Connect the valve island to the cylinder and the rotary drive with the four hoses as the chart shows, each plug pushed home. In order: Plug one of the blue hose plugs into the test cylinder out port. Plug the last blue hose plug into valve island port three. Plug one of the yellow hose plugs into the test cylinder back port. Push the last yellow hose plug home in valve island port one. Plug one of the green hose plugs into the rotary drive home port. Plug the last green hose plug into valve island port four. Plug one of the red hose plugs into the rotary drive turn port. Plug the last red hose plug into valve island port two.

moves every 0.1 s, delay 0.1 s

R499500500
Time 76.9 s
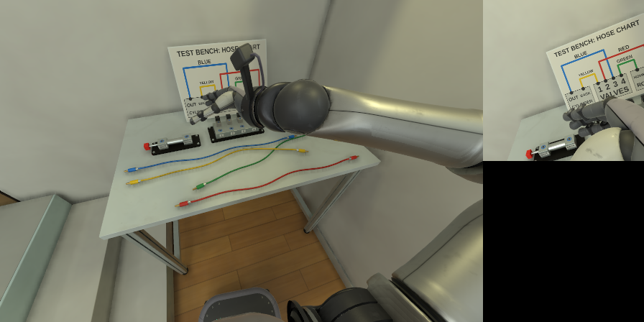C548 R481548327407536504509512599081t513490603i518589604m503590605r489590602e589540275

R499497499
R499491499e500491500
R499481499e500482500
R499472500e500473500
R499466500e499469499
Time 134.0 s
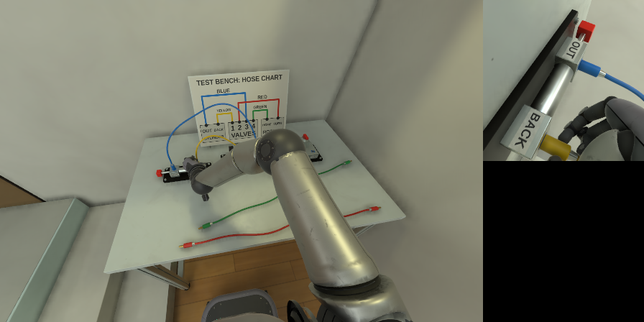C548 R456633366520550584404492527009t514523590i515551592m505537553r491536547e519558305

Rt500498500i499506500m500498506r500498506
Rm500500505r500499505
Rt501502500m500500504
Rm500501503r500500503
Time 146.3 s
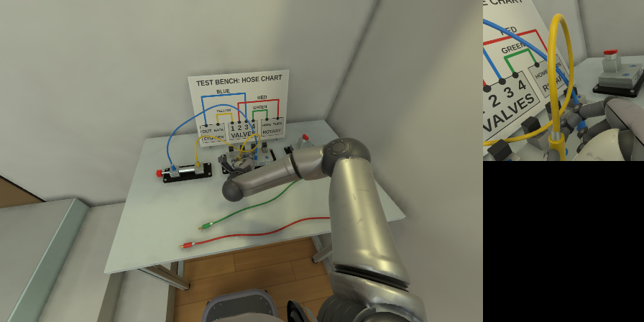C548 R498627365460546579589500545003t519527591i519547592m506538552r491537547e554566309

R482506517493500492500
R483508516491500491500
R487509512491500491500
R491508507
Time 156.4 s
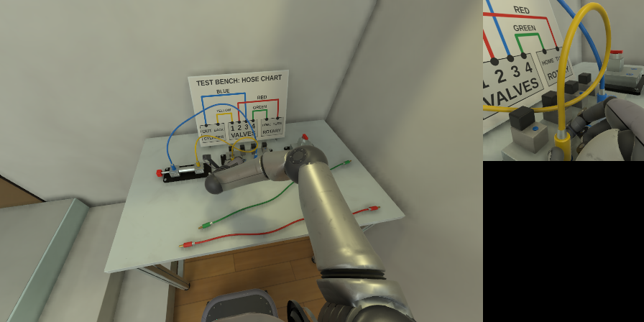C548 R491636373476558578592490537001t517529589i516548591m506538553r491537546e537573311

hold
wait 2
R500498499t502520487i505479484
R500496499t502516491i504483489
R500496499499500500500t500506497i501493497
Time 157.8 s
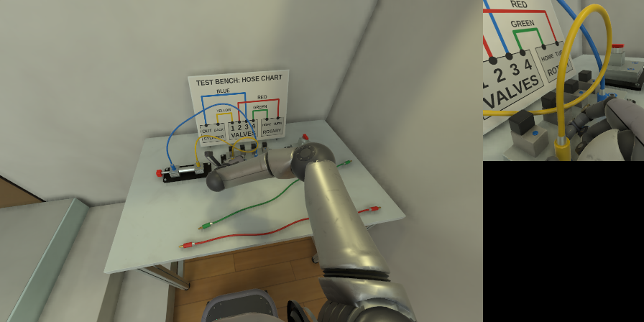C548 R491635372473559576593495537014t515521590i514557592m506537556r491536549e540571311

Rm499500504r500499504
Rr500500503
R500499498
R501497494
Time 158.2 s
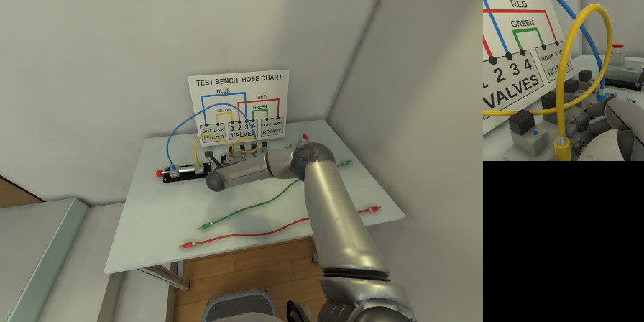C548 R491635372473559576593495537014t514520590i514559591m505536562r491534555e540571311

R503494489
R507488479
R512483470500499499500
R520478463499497496500e530478495
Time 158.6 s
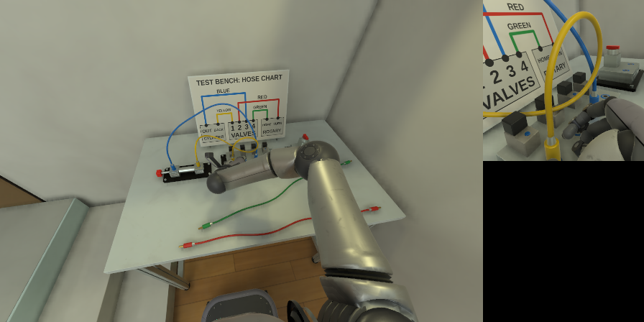C548 R492634369473559576593495537014t514520590i514559591m505536562r491534555e541570310

R526476461496493492500e536474492
R531476465494490487500
R533478471492487483500
R535482478492486481500
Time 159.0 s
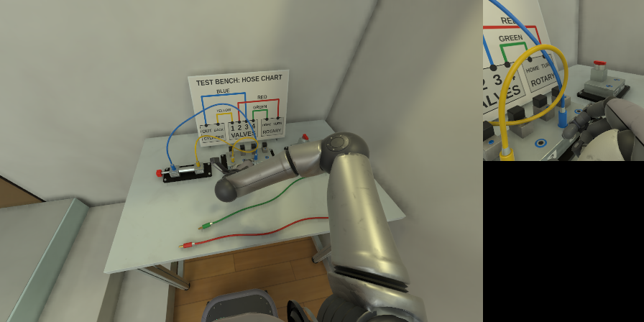C548 R501626357472564572589488545014t514520590i514559591m505536562r491534555e551563309

R536484483491485481500
R538486488491485481500
R539486491491485481500
R541488495491484481500
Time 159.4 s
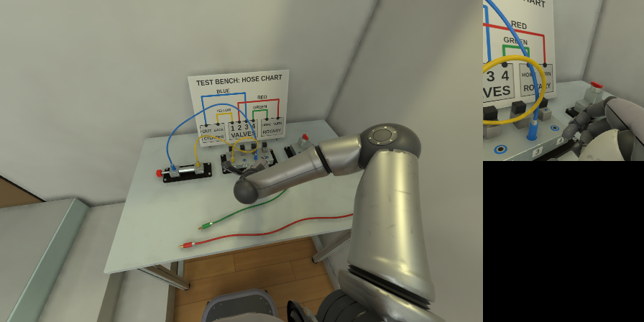C548 R513621352476576561576476560014t514520590i514559591m505536562r491534555e563553303

R542489497491484481500
R544490500491484481500
R545491502491485480500e541491464
R546491504491485480500e539494462
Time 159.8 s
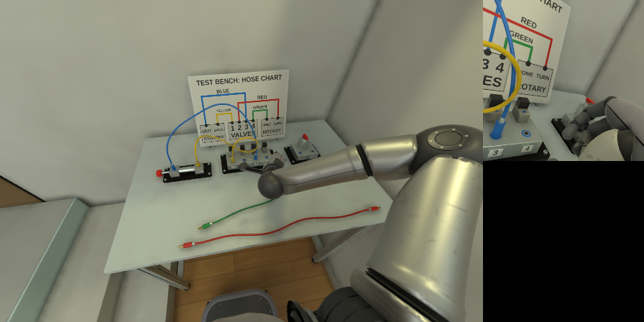C548 R526618351483585550559468574014t514520590i514559591m505536562r491534555e576547293

R548493505491485480500e536497462
R550494506491485481500
R551495507491485481500
R553496509491484481500
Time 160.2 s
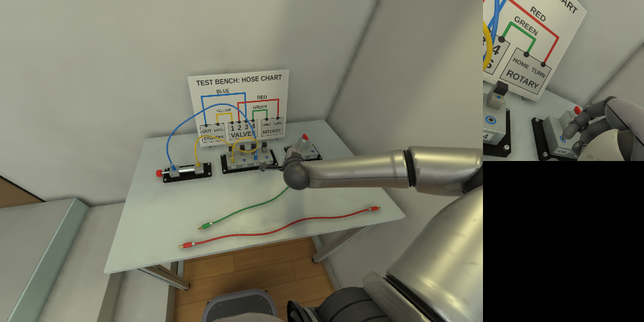C548 R542617352495592539538466586014t514520590i514559591m505536562r491534555e588545281

R554497511491484481500
R556498513491484481500
R557499515492485481500
R559501517492485480500e493483492
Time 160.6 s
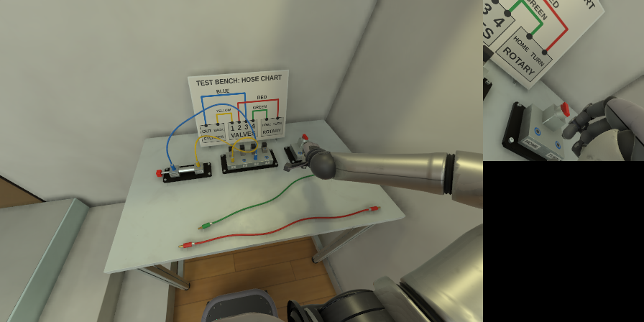C548 R560616356508595530516469594014t514520590i514559591m505536562r491534555e593543271

R560502518492485480500e488483500
R562505519491485480500e485485508
R563506520491485480500
R564510521491485481500
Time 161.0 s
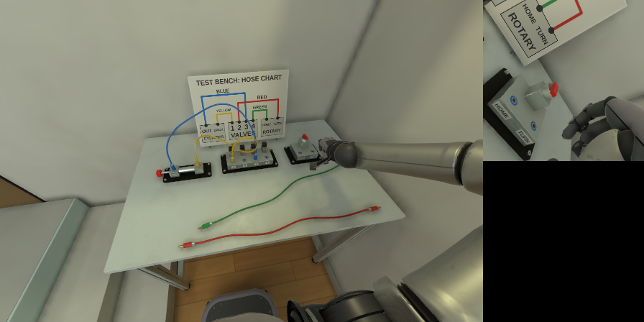C548 R580618362524594524494477597014t514520590i514559591m505536562r491534555e590538270

R564513523491485481500
R564518524492485481500
R562523524492485481500
R556529521493487483500
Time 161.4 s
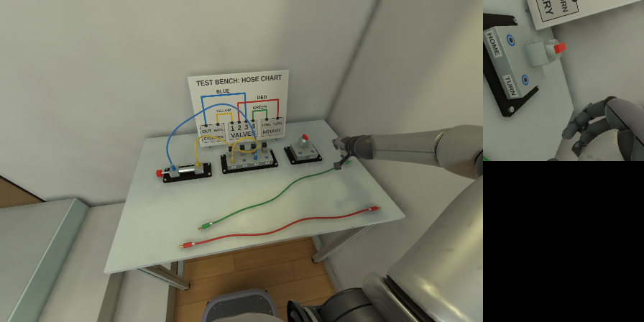C548 R601622369539590520474489596014t514520590i514559591m505536562r491534555e584537279

R548533517494489486500
R535532512496493491500
R523528508
R512518503
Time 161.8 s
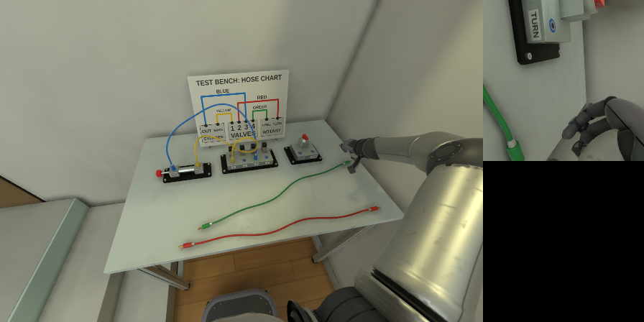C548 R615632374549585520463500593014t514520590i514559591m505536562r491534555e583549288

R505509501
hold
hold
hold
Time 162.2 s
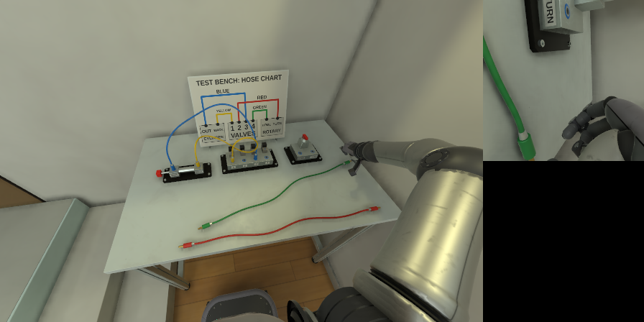C548 R618636375550584520462501593014t514520590i514559591m505536562r491534555e585554289

R502508502501500500500
R505516503
R506523503501500499500
R505523502501500499500
R502520501
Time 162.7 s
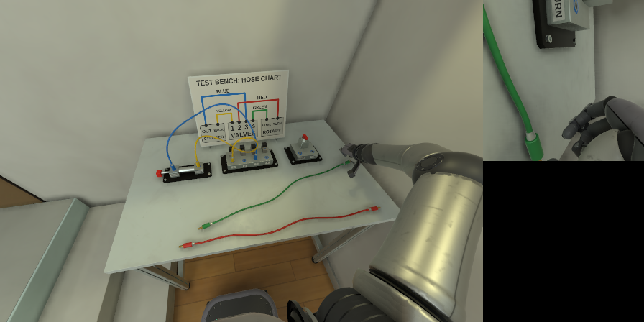C548 R619640376550584520462500593014t514520590i514559591m505536562r491534555e586559290

R501515500
R500510499
hold
R499501499
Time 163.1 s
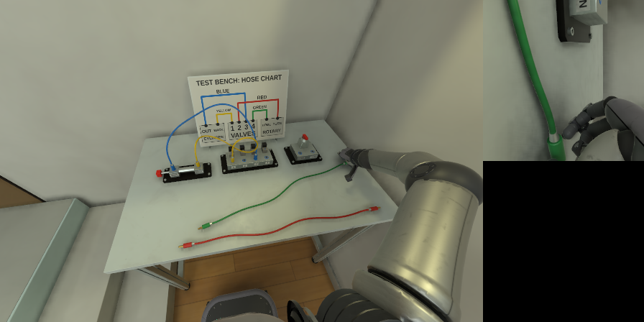C548 R620646377551584521462500593014t514520590i514559591m505536562r491534555e587564290

Rt500504500i500496500
Rt500505500
Ri500495500
Ri500495500
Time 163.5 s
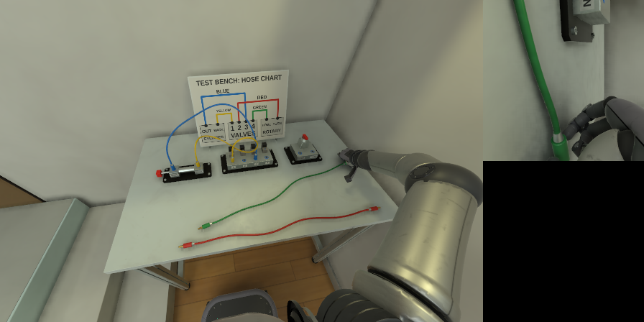C548 R620646377551584521462500593012t514522590i514557591m505536562r491534555e588565290

Ri500495500
Rt500501500i500495500
Rt500502500i500495500
Rt501503500i501495500
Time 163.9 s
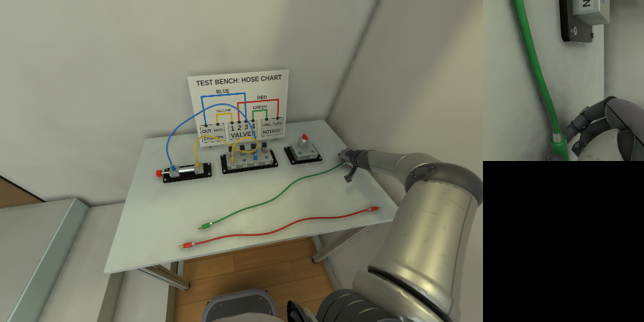C548 R620646377551584521462500593006t514526590i515551592m505536562r491534555e588565290

Rt500499500i500499500
Rt501502499i501497498m500500499r500500499
Rt501504497i501495496m500500497r500500497
Rt501506497i501494497
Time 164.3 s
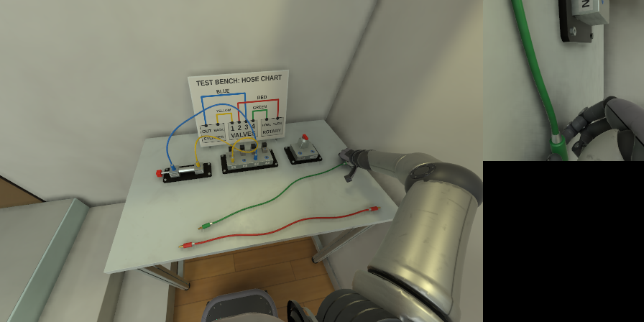C548 R620646377551584521462500593005t514526591i515550592m505536562r491534555e588565290

Rm500500497
R499496499t500503499i500497499m500500497r500500498
R499493500r500500498
R499489500m500500498r500500498
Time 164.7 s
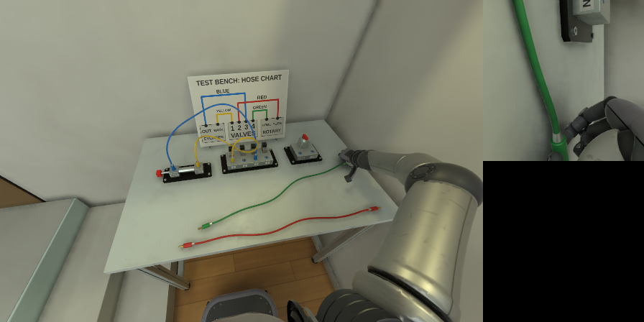C548 R620646377551584521462500593003t515527590i515549591m505536558r492534552e588564290

R499487500m500501498r500501498
R499489499
hold
hold
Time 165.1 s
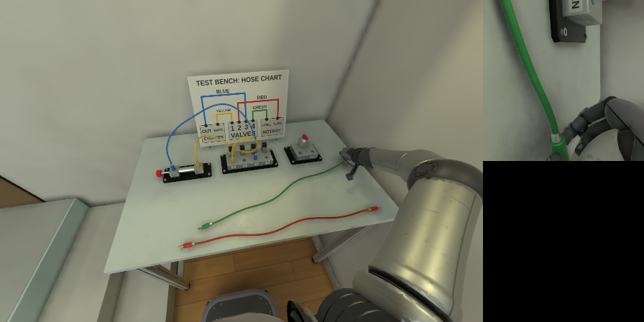C548 R620644377550584521462500593004t515526590i515549591m505537556r491534550e587562290

hold
hold
R498490499t500506498i501495498
R497479499t501510496i502491496
R495465499502502503500t501511495i502490495m500500499r500501499
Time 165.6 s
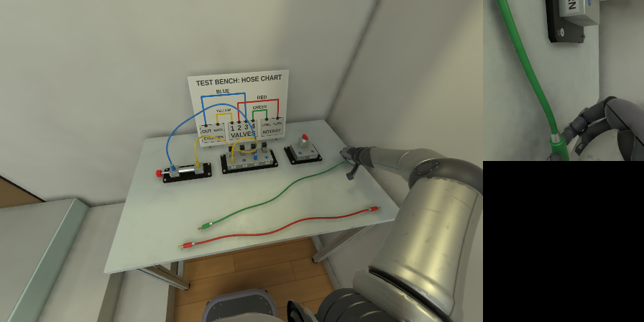C548 R620643377551584521462500593004t515526590i515549591m505537555r491535549e587561290

R493456498503504505500t501511495i502489494m500500498r500501498
R489454497506508510500
R487456496508512513500
R485462495510514516500
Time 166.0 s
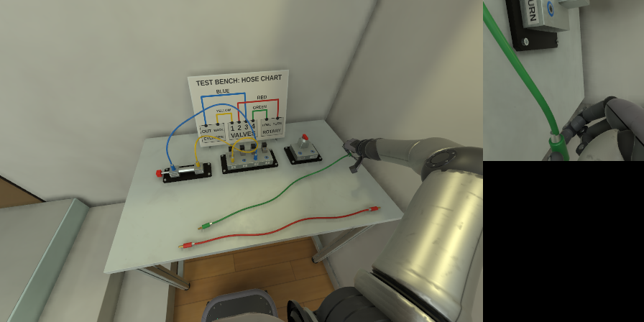C548 R618631376547585522465495594003t515527590i516548592m505537554r491536548e585552288

R484468495510515517500
R484474495511515518500
R483478496511515518500
R483481496511515518500e518500476
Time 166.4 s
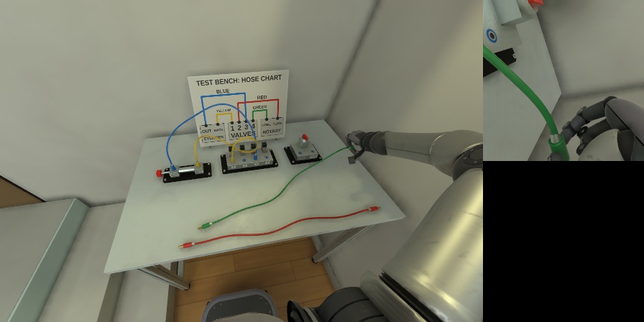C548 R614621375537590524480482596003t514527590i516548592m505537553r491536548e587545282

R482483496511515518500
R482485495510515518500
R482487495510515518500
R482489496511514518500
